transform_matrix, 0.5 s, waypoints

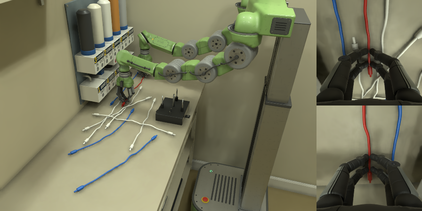R 667 -281 836, 1 0 -100, 100 -2 1, 1, tips 18 -7 148, 18 9 148, -18 9 148, -18 -8 148. L 667 52 836, 1 0 -100, -100 3 -1, 1, tips 18 7 148, 18 -9 148, -18 -8 148, -18 9 148. Base. Camera 86 1354 1691, 24 -81 -54, -96 -29 1
right matrix: 0.024 1.000 0.007 0.667 1.000 -0.024 0.001 -0.281 0.002 0.007 -1.000 0.836; gripper: 0.001; thumb: 0.018 -0.007 0.148; index: 0.018 0.009 0.148; middle: -0.018 0.009 0.148; ring: -0.018 -0.008 0.148
left matrix: -0.035 -0.999 0.006 0.667 -0.999 0.035 0.001 0.052 -0.001 -0.006 -1.000 0.836; gripper: 0.001; thumb: 0.018 0.007 0.148; index: 0.018 -0.009 0.148; middle: -0.018 -0.008 0.148; ring: -0.018 0.009 0.148
base: 0.000 0.000 0.000

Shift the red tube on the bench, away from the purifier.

right matrix: 0.024 1.000 0.003 0.653 1.000 -0.024 0.001 -0.278 0.002 0.003 -1.000 0.882; gripper: 0.000; thumb: 0.018 0.035 0.115; index: 0.018 -0.045 0.098; middle: -0.018 -0.044 0.098; ring: -0.018 0.044 0.098
left matrix: -0.035 -0.999 0.000 0.655 -0.999 0.035 -0.001 0.056 0.001 0.000 -1.000 0.882; gripper: 0.000; thumb: 0.018 -0.034 0.115; index: 0.018 0.044 0.098; middle: -0.018 0.044 0.098; ring: -0.018 -0.043 0.098
